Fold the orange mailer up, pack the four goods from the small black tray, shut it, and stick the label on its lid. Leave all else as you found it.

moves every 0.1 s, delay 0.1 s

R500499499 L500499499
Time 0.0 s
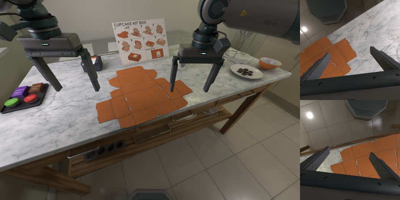C545 R542577340500600500400500500128e622523315 L438567329500600500400500501128e362514293

R500498499 L501498499
R500494499e499496501 L501494499e501496502
R501489499e500490501 L501488499e501490502
R501482498e500484501 L500482499e501483501
R501477498e500480501 L500477498e501479501
R500472498e499476501 L500472498e501476501
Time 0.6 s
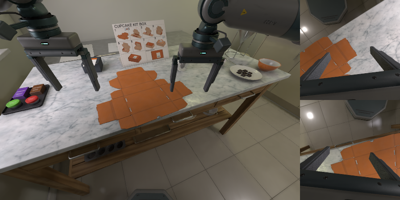C545 R542577340500600500400500500128e622522315 L438567329500600500400500501128e362514293

R500469499e499473500 L501468499e502473501
R500470499e499474501 L501470499e502474502
R501473499e499475501 L501473499e501475502
R501474499e499476501 L500475499e501475502
R500474499e499476501 L500474499e501475501
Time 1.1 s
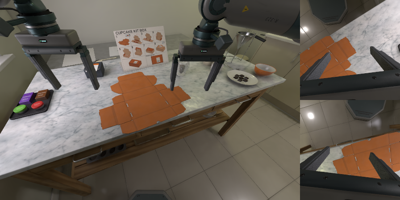C545 R542575340500600500400500500128e622522315 L438565329500600500400500501128e363514293

R500475499e499477501 L500475499e501476501
R500476499e499478501 L501476498e501477502
R500475499e499477501 L501475499e501477502
R501475499e499477501 L501475499e501477502
R501476499e500478501 L500475499e501477502
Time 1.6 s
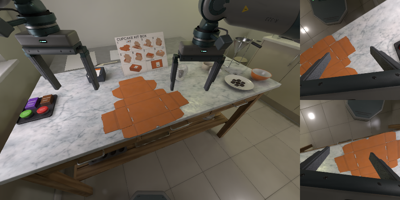C545 R542575340500600500400500500128e622522315 L438565329500600500400500501128e363513293

R501475499e500477501 L500475498e501476502
R500474499e499476501 L500474498e501475502
R500473499e499475501 L501474499e501475502
R500474498e499476501 L501474499e501475502
R501474498e499476501 L501473499e501475502
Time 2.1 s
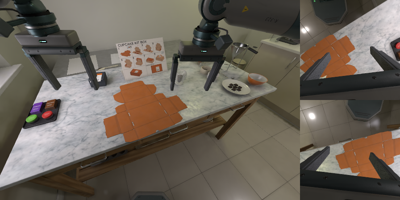C545 R542575340500600500400500500128e622522315 L438565329500600500400500501128e363514293

R501474499e499476501 L501473499e501475502
R501474499e499476501 L500474499e501476502
R500475499e499476501 L500475498e501476502
R500475498e499476501 L500475498e501476502
R500477498e500477501 L501477498e501476502
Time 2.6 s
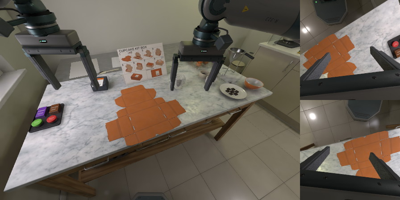C545 R542575340500600500400500500128e622522315 L438565329500600500400500501128e363514293

R501480499e500479502 L501480499e500478502
R501486499e500486502 L501486499e500484502
hold
hold
L500498499
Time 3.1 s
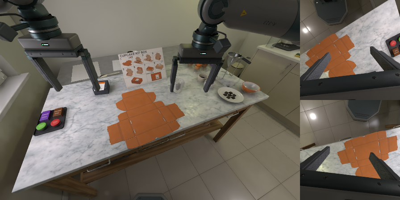C545 R542577340500600500400500500128e622523315 L438567329500600500400500501128e362514293

hold
hold
hold
B500498503
B501489511
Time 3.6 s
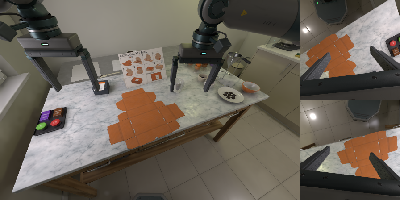C545 R542577340500600500400500500128e622523315 L438567329500600500400500501128e362514293

B502476524
B503463538
B504453548
B505446556
B506441562
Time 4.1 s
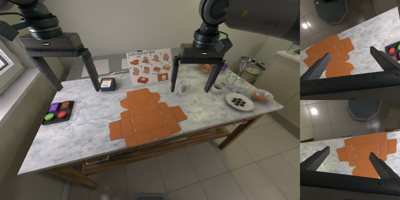C545 R543577340500600500400500500128e623523315 L438567329500600500400500501128e363514294

B506439564
B506440563
B506445559
B505452551
B503461541
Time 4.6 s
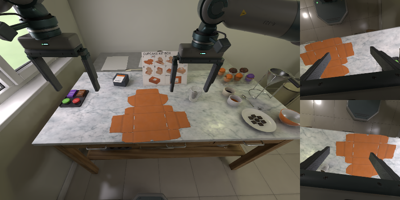C545 R542577340500600500400500500128e621523315 L438567330500600500400500501128e361514293

B502472530
B501485516
hold
hold
hold
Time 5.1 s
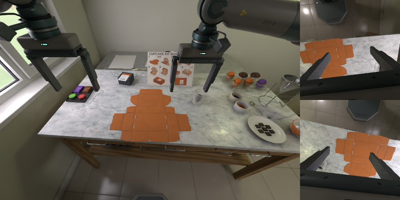C545 R541577340500600500400500500128e621523315 L437567329500600500400500501128e361514293

hold
hold
hold
hold
hold
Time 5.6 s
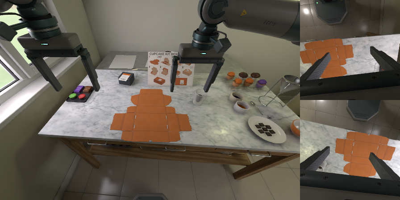C545 R542577340500600500400500500128e622523315 L438567329500600500400500501128e362514293

hold
R489495487494511511460 L520495489495490487460
R479490475487522522460 L541490480489480475460
R468482467480530530460 L557480475484472467460e487515491
R460473467477532531460 L563471475480470466460e488513491
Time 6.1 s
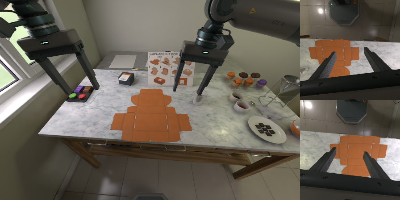C545 R537575335484598492402486517088e626525313 L446565325518598494403517486084e361516292

R454464470474532531460 L563461479477470466460e490512493
R452456475472531529460 L561454483475470467460e491513495
R454449481469530528460 L555447488472471468460e492511495
R456443486467529527482 L550441493470472469500e493509495
R461438493465529526500 L544436499468473470500e495508496
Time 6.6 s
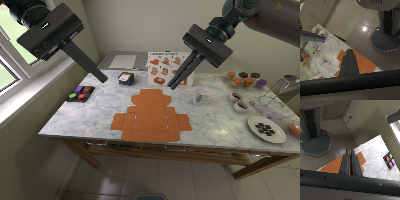C545 R517559324437574476435467568000e634532308 L472547318567572482437543436000e356521289

R466435498463528525500 L539434504466474472500e495508497
R471433505462526523500 L533433510464475473500e496507498
R475433512461525522500 L526433515463476474500e497505498
R480435519460524522500 L519435521461477474500e497505498
R484437525458523521500 L513437526460478475500
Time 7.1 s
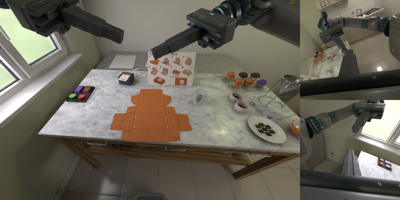C545 R503531325408533478477500597000e638535305 L487519322595530487482515403000e355522287

R490441530457521521500 L508442532459480476500
R494445535457520520500 L503446536459481476500
R499451540456519519500 L498452540458482477500
R502457543456518519500 L494458543458482477500
R505465546456517518500 L489466545458483478500
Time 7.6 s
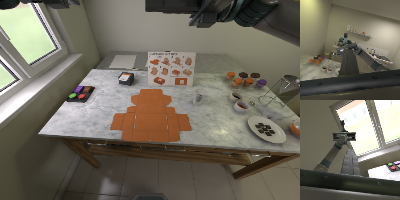C545 R499507340400496500498558581000e639535304 L490495337599494510506455411000e354523286

R508472548456516518500 L486474546457484478500
R510480549455516518500 L483482548457485478500
R512488549455516517500 L482490548457485478500
R513498549455515517500 L481498548457485479500
R514506548455515516500 L479507546457485479500
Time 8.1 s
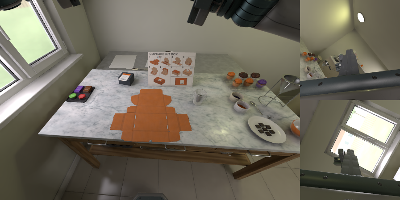C545 R503497362407481533490596527000e639530302 L483486358588480542499409459000e354521285

R515515546455515516500 L478515543456485480500
R516522543454516515500e493482499 L478524540456485480500e504491501
R516531538454516515500e493483500 L478531535456484480500e505492502
R515538533454516514500e491481500 L478539531456484481500
R515545527455517513500e490480500 L478545525457483482500
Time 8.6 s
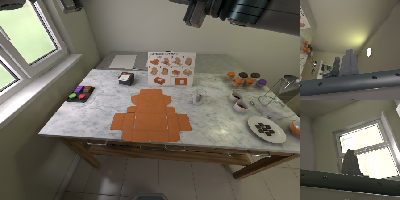C545 R510506382422494562465587465000e637522301 L473495377571493570470407521000e355517284

R514547521457517512500e489480501 L479547518459483484500
R510535511470512508500 L486535509471488489500
R505517504
hold
hold
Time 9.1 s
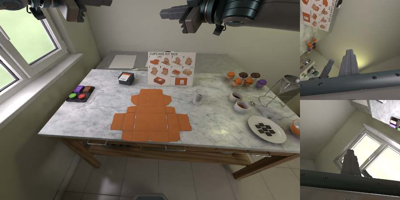C545 R514520389433516573446557438000e635516301 L467510384558516580448431551000e357514284

hold
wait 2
R501499498 L500499498
R501498497 L501498498
hold
L501498498
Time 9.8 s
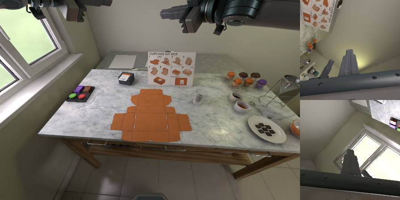C545 R514520389433516573446557438000e634515301 L467510384558516580449431551000e357513284

hold
L500499498
hold
R500511493497500497500 L503512498495498499500
R499531482493499492500 L507534497487495497500
R498549472489498488500 L512554496480493495500e510502518
R498558468487498486500 L514563495476491493500e513502521
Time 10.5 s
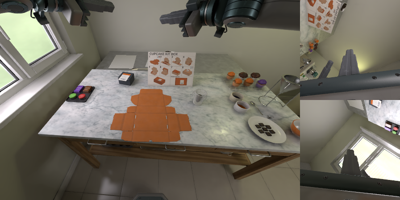C545 R514529384434526571451557434000e635513299 L469520383555524580444440557000e358514287

R499561467487498486500 L514566495475491493500e515502523
R499562466487498485500 L514566495474491493500e517503525
R499562466486497485500 L514566494474491494500e517504526
R499561466486497485500 L514566493474491494500e519506527
R499560466486497485500 L514566493475491493500e519509527
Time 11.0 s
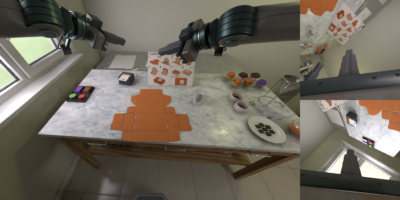C545 R513554372440550562464552423000e633509299 L474547382549547574432468565000e363515295

R499560465487498484500e479488512 L514566493475491493500e519511527
R499559465487498484500e476489515 L515566493475491493500e519513527
R500560465486498485500e473492518 L515565492475491494500
R500560465486498485500 L514565492475491493500
R500559465486498485500 L515564491474491493500
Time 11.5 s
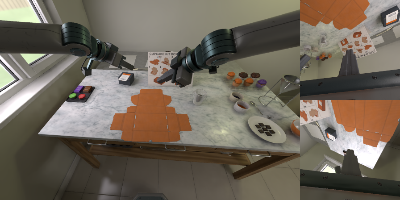C545 R512584356453576546479540411000e622504306 L481579379545569556420504560000e373521309

R501559465487497485500 L515564491474491493500
R501558465487497485500e463504527 L515563491475491493500e521527524
R501558465487498485500e459506528 L516563491475491493500e520529524
R501557464486498485500e456509529 L516563491475491493500e520532523
R501557464486498485500e455515530 L516562491475491493500
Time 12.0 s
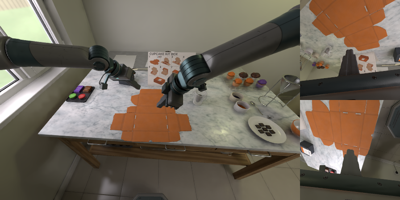C545 R512607342469591529489527404000e609505315 L487605376547581535415531543000e379531317

R501557465487498485500e453520530 L516562491475491493500
R501557465487498485500e452526530 L516562491475491493500
R501556465487497485500e451529528 L516561491476491493500
R502557468488498487500e455535526 L517560491478492494500
R502558474490498489500e459543523 L519559490481493495500
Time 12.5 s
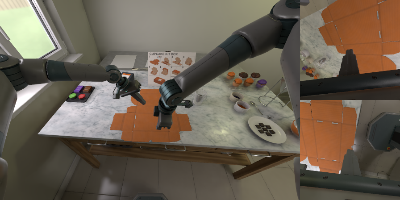C545 R512633327490599509496508400000e589514327 L494633372552585509415551515000e387548325

R502560482493499492500e477560522 L521559489487495496500
R501561491496499495500e492568519 L523558488493497498500
R502550498e500562512 L520547489
R502530500 L513527493
hold
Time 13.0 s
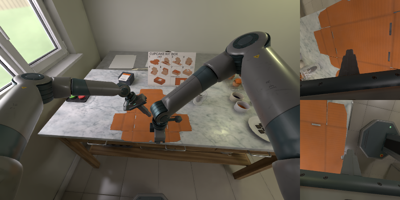C545 R513659321500600500498500400000e579538336 L503658368556583498417556501000e397567329

hold
hold
hold
R501510501 L501509500
R501519502e505524502 L501518499
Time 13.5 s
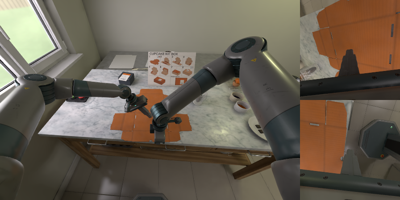C545 R513660322500600500498500400000e579541337 L503659368556583499417556501000e398568330

R501523502e506533501 L501522499
R501519502e508529501 L501519499
R501513500e505519500 L500517499
R500506501e504510500 L500512499
R500504504e501505500 L500510497
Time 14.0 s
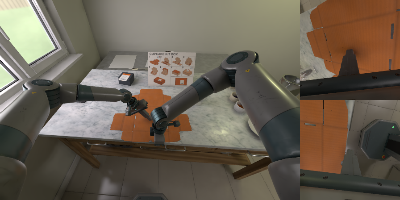C545 R513669323500600500498500400000e581552337 L504667368556583499417556502000e400574330

R500501509e503503500 L500509496
R500500509e501500500 Le504504501
R501499505 L500509495
R501496504
R501491504
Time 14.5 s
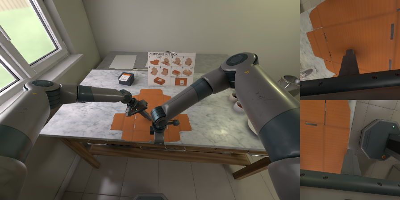C545 R513669325500600499498499400000e582553338 L504668369557582500418557502000e400575331

R501486505
R501483506
R501481508
R501480510
R500480512
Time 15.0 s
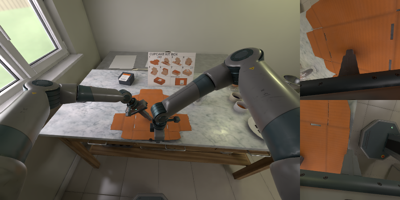C545 R513663326500600499498499400000e583549338 L504667369557582500418557502000e400575330

R500481513 L500509495
R500482516
R500484518501501501500
R500487520501508502500
R500491522502516504500e510495497
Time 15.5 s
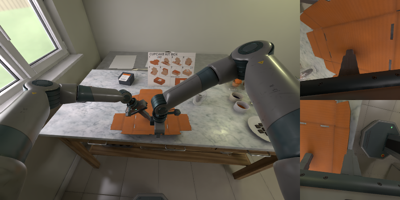C545 R513656331500600498498498400000e585544337 L504668369557582500418557502000e400575331

R500496526502521505500
R501501530502523505500
R502506533501523505500
R502511534500524505500 L500509495498500501500
R503517532499524504500
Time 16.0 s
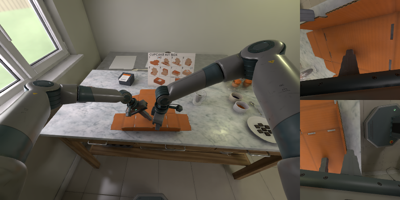C545 R513652342493600500468498405000e590543336 L504668370557582501418557502000e400575332

R504523527498524504500
R504527519497524504500
R504527510496524505500e507523499
R504526502495524504500
R505524497493523503500
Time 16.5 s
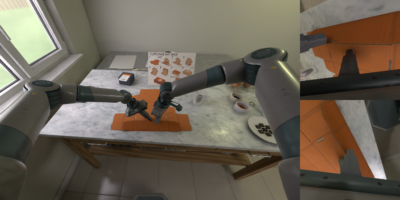C545 R513656354485599503438493422000e595547334 L504667368557582500418557502000e400575330

R502514499494523502500
R503510500494523501500
R503508500495523500500
R504507500495523499500
R505506499495523499500e497504501
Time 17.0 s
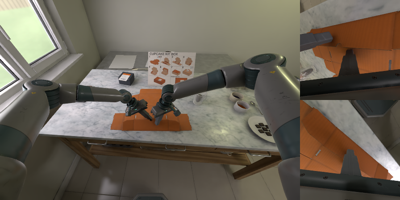C545 R513659354481598501416485448000e598552334 L504667369557582500418557502000e400574330

R505506499495522499500
R505506499497516499500
hold
R506505499499503498500
hold
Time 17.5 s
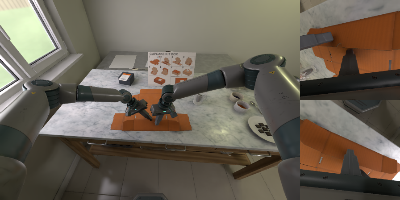C545 R513660354481598501406482470000e598552334 L504667369557582500418557502000e400574330

hold
R506496491498507500500
R507488481497514501500
R509484470496519501500
R510485463494519502500
